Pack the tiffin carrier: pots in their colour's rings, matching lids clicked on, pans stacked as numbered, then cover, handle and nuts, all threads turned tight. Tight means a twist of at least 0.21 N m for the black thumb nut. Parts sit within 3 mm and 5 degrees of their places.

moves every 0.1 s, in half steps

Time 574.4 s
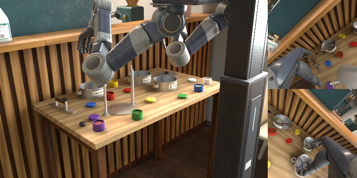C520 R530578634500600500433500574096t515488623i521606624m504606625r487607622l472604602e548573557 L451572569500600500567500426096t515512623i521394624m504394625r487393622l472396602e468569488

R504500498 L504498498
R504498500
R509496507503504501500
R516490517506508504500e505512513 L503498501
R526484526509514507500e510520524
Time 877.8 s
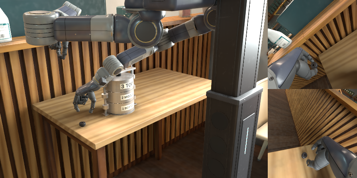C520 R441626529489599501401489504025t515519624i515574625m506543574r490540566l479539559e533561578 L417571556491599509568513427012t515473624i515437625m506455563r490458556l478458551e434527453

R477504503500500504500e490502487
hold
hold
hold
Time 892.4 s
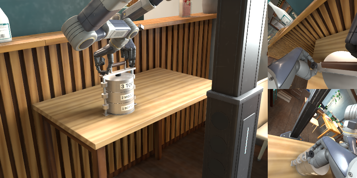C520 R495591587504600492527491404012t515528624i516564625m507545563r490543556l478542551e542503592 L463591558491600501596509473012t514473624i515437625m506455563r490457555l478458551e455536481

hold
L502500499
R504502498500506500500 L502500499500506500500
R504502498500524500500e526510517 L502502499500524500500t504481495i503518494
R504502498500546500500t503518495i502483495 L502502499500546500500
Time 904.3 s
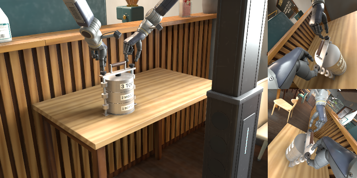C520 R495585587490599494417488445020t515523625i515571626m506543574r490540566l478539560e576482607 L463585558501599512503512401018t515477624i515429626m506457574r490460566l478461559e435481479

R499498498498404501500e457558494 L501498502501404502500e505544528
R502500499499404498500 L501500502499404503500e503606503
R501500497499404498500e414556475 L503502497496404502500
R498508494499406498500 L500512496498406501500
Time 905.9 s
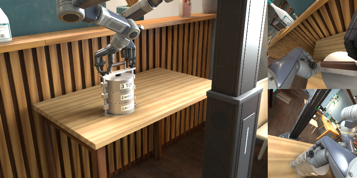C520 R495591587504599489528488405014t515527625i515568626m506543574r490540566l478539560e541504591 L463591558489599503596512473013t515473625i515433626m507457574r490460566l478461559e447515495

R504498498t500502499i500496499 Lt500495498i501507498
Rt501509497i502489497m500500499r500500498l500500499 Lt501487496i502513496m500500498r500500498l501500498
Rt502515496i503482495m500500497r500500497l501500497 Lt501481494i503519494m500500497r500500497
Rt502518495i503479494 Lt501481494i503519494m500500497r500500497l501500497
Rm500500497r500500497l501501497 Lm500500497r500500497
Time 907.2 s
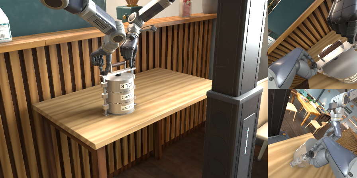C520 R495591587496599490460489409011t514529624i516566626m506544564r490541557l479541552e562499603 L463591558493599509557511418011t516472624i515436625m507457564r491460557l479459552e438502484

R504500498499598503500 L499498498502596499500
R504498498499598503500 L499498498502598499500
R503498497500596500500t504518495r499501499l500501499 L500498500500598500500m500499499r500498499
R501500497500596500500 L498498501502598499500
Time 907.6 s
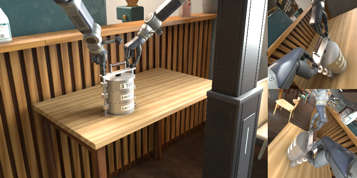C520 R495591587490599495409489459012t514529624i516565626m506545563r490542556l478542551e580493608 L463591557501599511487511401012t516473624i516436625m507455563r490458556l478459551e434490475

R501498497501596502500 L498498501502598499500
R499498498502596504500 L498498501500598500500e506514526
R497498499502598504500e466508496 L499498503500598500500
R499498498501598502500e493568494 L499498503499596498500
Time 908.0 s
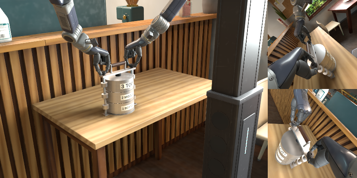C520 R495591587487599503406487531012t514528625i516564625m506545563r490542556l478542551e576489607 L463591557509599507424512436012t516472624i516436625m507455562r490457556l478459551e435491480

R499500498502596499500e503610486 L500500504501596497500e530552574
R499500498502596499500 L500500504500596500500
R499500498502594499500t505520494i502483494r500501500e448592467 L501500502500594500500
R499500498502590499500 L502498504500592500500e573546604
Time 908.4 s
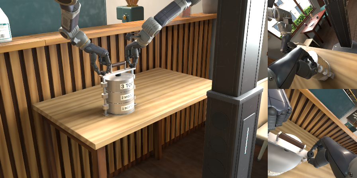C520 R495591587492599510442488581012t515528625i516565625m506545563r490542556l478542551e572510603 L463591557512599501401512493011t517472624i516435625m507455562r490457556l478459551e444500498

R499500498502576499500 L503498503500576500500
R501500497502558499500 L503500503499556498500
R502498499502534499500 L505498502500534500500
hold
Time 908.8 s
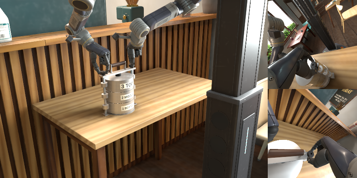C520 R495591587498599512483488598012t516528624i515565625m506545563r490543556l478542551e563520596 L462591558511599495408512536011t517471624i516435625m507455562r490457556l478459551e456506512

L504498500
Rt502519494
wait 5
Rt501511497i502489497 Lt499489497i501512497
Rt500502500i500498500 Lt500498500i500502500
Rt500499500i500501500 Lt500501500i500499500
Rt500498500i500503500 Lt500502500i501498500
Rt500497500i500504500 Lt500503500i501497500
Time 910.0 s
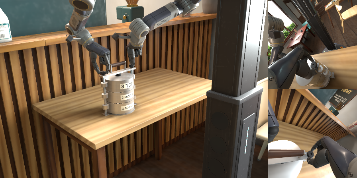C520 R495591587498599513483487598015t516526625i515567626m506545563r490543556l478542551e563520596 L462591558511599495408512536014t517473624i516432626m507455562r490457556l478459551e456506512

Rt500496500i500504500m500500502r500499501l500499501 Li500498500
R502500499m500499506r500500503 Lt500502500m500500501r500500501l500500501
Rt500499500m500498507r500499504l501498505 Lt499502500i499499500m500501505r500500503l500501503
Rm500499507r500499503l501499503 Lt498502500m500502507r500501504l501503504
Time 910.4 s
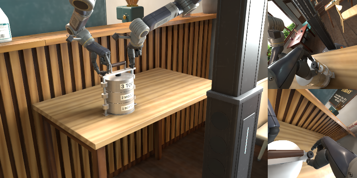C520 R495591587498599513483487598020t516522625i515571626m506544567r490542558l478541552e563520596 L463591558511599495408512536017t517475624i516430626m507455563r490457557l478459551e456506512

Rm500500502r500497504l501499506 Lm500502508r500502506l501502505
R501496497500492500500m500500502r500498504 L503496497500494500500m499500506r500502505
R502488499500474500500m500500502l500499504e516474519 L503488497500474500500m500500502r500499503l500500503
R503478501500452500500r500500502e535452533 L500480496500452500500m500500502r500500502
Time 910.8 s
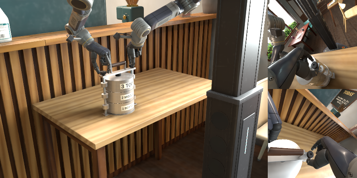C520 R495590587497599512474487596020t516523625i515571626m506543572r490540564l479539558e565518598 L463590558512599496405512528018t515477624i515430626m506457572r490459563l479461557e453504509

R502472499500430500500m500501502r500500502e556434542 L500472496500430500500m500500502r500500502l500500502
R503474497500416500500e567420542 L502472495502416499500r500501502
R506484498500408500500e567414533 L502482495502408499500
R504494498500404500500e557416522 L503494497500404500500l500500501
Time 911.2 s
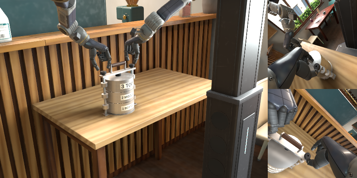C520 R495585587492599510430487571020t516523625i515571626m507543574r490540565l478539559e578502606 L463586558512599502403512478018t515477624i515430626m506457574r490459565l478461559e438496488

R503500501498404501500 L503498497500404500500
R503500503497404499500 L504498498503404501500
R502498504498404501500 L504498498503404501500
R499498503498402501500 L504500498500404500500
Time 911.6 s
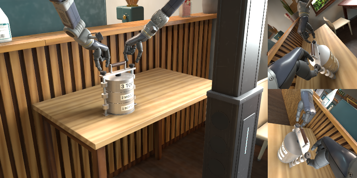C520 R496585587488599502401488506020t516523625i515571626m507544574r490540566l478539559e582485608 L463585558507599509443512419018t515477624i515430626m506457574r490460566l478461560e434488473

R499498503500402500500e450474494 L504500500500402500500
R498496501500404500500e454506493 L503498503503402501500e514462561
R500498500498404501500e459542495 L501496502503404501500e510514541
R500498500499404498500e451564492 L500500500501404502500e501574508
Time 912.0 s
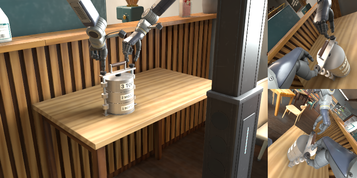C520 R495585587490599492429488431020t516523625i515571626m507544574r490540566l478539559e572485607 L463585558499599513521513403018t515477624i515430626m506457574r490460566l478461560e436482482

R501500497499404498500e434570481 L501502497498404501500e508606514
R501504497499406498500 L501506497496404502500
R498516496499408498500 L504518498498408501500e538590562
R498524494499416498500 L504528500498418501500e547582563
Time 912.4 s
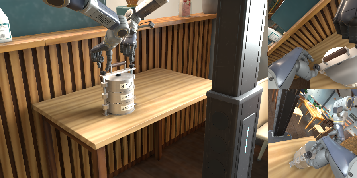C520 R495586588497599489483489402020t516523625i515571626m507544574r490540566l478539559e555498601 L463586558492599508575512434018t515477624i515430626m506457574r490460566l478461560e440503488

R500522494499434498500 L503526503498434501500e544564551
R500514494499454498500 L504518500499454503500e534542536
R502506495500478500500 L504508498501478502500
L504500498500494500500
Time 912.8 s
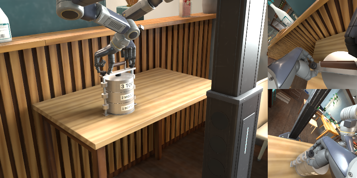C520 R495591588503599488527488405020t516523625i515571626m507544574r490540566l478539559e541504591 L463591558489599503595512473018t515477624i515430626m506457574r490460566l478461560e447512496

R503498497502500499500 L502498499
hold
R501498497500500500500
hold
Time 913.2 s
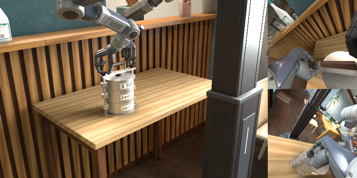C520 R495591588504599489527488405020t516523625i515571626m507544574r490540566l478539559e541504590 L463591558489599503596512473018t515477624i515430626m506457574r490460566l478461560e447513496

hold
hold
R504498494 L501498497
R504500494
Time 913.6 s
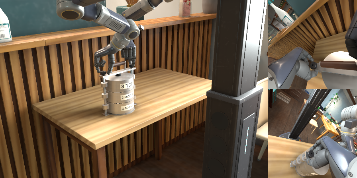C520 R495591587504599488527488405020t516523625i515571626m507544574r490540566l478539559e541504591 L463591558489599503596512473018t515477624i515430626m506457574r490460566l478461560e447513496

L501498497
R503498497
hold
Rt500504500i500496500 Lt500498500i500504500
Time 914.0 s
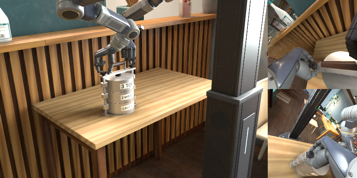C520 R495591587504599489527488405020t516523625i515571626m507544574r490540566l478539559e541504591 L463591558489599503596512473018t515477624i515430626m506457574r490460566l478461560e446512496

Rt500506500i500494500 Lt500495500i500506500
Rt499506500i500494500 Li500506500
Rt499506500i500494500 Lt500496500i500506499
Rt500505498i501494498 Lt500498500
Rt501511497i502488497m500500498r500501498l501501498 Lt500491498i501511497m500500499r500500498l501499498
Rt501516494i502483494m500500497r500500497 Lt501484495i502517494m500500497r500500497
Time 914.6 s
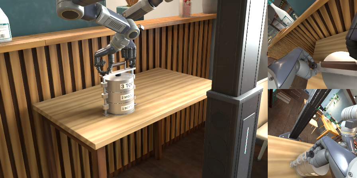C520 R495591587504599489527488405012t516528624i516566626m507544573r490540564l479540558e541504591 L463591558489599503596512473012t515473624i515435626m506457573r490459565l479461558e446512496

Rt501517495m500500497r500500497l501501497 Lt501482494i503519493l501499497
Rt501518495i502482494m500500497r500500497 Lt502482495i504520494m500500497r500500497
Rt501519495i503481494m500500497r500500497l500500498 Lt502482495i503519494m500500497r500500497l500500498
Rm500500497r500500497l500500498 Lm500500497r500500497l500500498
R501498497500516500500m500500497r500500497l500500498e522506511 L503498497500516500500i502520493m500500497r500500497l500500498
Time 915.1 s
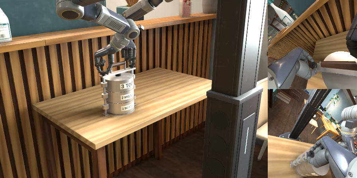C520 R495591587504599489527488405011t516529624i515565625m507544568r490540560l479540555e541504591 L463591558489599503596512473011t515472624i515435626m506457569r490460561l479460555e446512496

R503498497500538500500m500500497r500501497l500501498 L501498497500538500500
R504498498501560502500 L501498497501560502500m500500497r500499497l500499498e468460463
R504498498501578502500t501518494m500500497r500501498l500501498 L501498497503578501500e462440455
R504498498501590502500 L501500497502590499500m500500497l500499498e463442440
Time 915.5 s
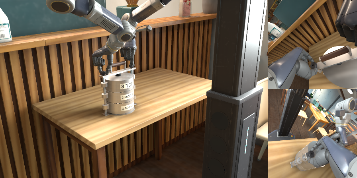C520 R496591587499599489486489402011t516529624i515566625m507544565r490541558l478541553e557501601 L463591558491599508576512436011t516472624i515436625m507457565r490459558l479459553e440504488

R504498498499596503500 L499498498500594500500m500499498r499499499l500499498e465450426
R501498497499598503500m500501499r500501499l500501499 L499498498500596500500
R501498497500596500500 L499500498502596499500
R502498499501596502500 L499500498501596497500t500482495i503519494m500499499r500499499
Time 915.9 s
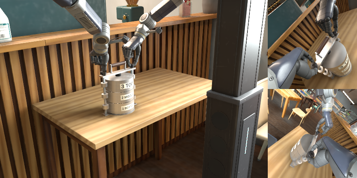C520 R496591586492599492430489429011t515529624i515565625m507544563r490542556l478542551e578496607 L463591558497599512523512403011t516472624i515436625m507456563r490458557l478458551e435493475

R501498497501598502500r499502499 L500498500499596498500
R499498498501598502500 L498500501500596500500e501500508
R497498499501596502500e452462498 L498500501502598499500
R498496501502596504500e457504494 L497500499499596498500
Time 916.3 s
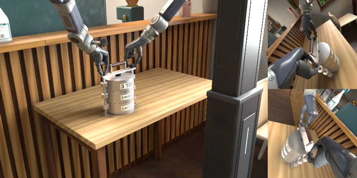C520 R495591586488599499401488495011t514529624i515565625m507545563r490543555l478542551e577487607 L463591557505599511452512413012t516473624i515436626m507455562r490457556l478458551e435491476

R498498501503596501500e491564495 L498500501499596498500
R501498502502596499500e504606488 L499500503500596500500
R503498501502596499500t503520494e476602477 L500500504500596500500
R503498501504594498500 L500502504499592498500e560552601
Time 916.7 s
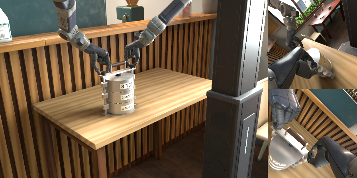C520 R495591586491599507429488569012t515529624i515565625m507545563r490543555l478542551e574505605 L463591557511599503404512477011t517472624i515435626m507455562r490457556l478458551e441497493

R503498501504590498500 L501502502499588498500t498483495
R502498499502576499500e446560462 L503500501500574500500
R504498498502558499500 L503500503500556500500
R504498500502534499500 L505500502500534500500
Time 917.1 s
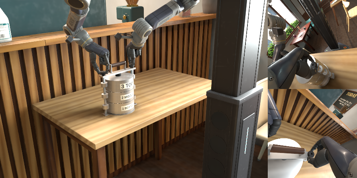C520 R495591586496599511473488595011t516529624i515566625m507545563r490543555l478542551e563518597 L462591557512599496405513527011t515471624i515435626m507455562r490457556l478458551e454505511

hold
R504498498502502499500t499518495
hold
R502498499500500500500
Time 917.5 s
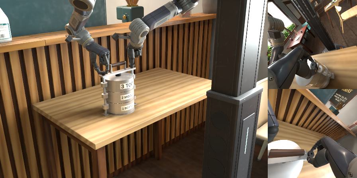C520 R495591586498599512483488598011t517529624i515566626m507545563r490543555l478542551e562519596 L462591557512599495408513537011t515471624i515435626m507455562r490457556l478458551e456506513

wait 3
Rt499517495i503481494 Lt500485495
Rt499508498i501491498 Lt500493498i502510497
Rt500499500i500501500 Lt500501500i500499500
Rt500498500i500501500 Lt500501500i500498500
Rt500497500i500502500 Lt500503500i500498500
